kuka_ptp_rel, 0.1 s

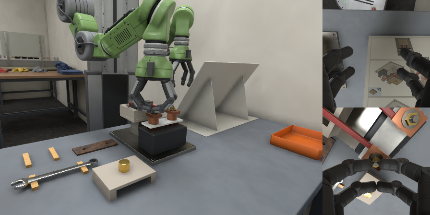R joints -21 8 20 83 121 147 90, 486 -41 124, 0 0 -100, 62 79 0, 8, tips 19 -12 130, 18 12 130, -18 7 128, -18 -7 128. L joints -6 -61 59 114 121 147 48, 259 179 169, 0 0 -100, -20 98 0, 71, tips 18 44 147, 18 -43 146, -18 -44 147, -18 44 146. Torso joints 824. Base. Camera 948 -262 271, -86 45 -25, 46 89 5

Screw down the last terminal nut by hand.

R: PTP_REL {A1 0.07, A2 -0.09, A3 -1.36, A4 1.97, A5 -0.89, A6 1.07, A7 11.45}
R: GRIP(0.0)
L: GRIP(72.0)
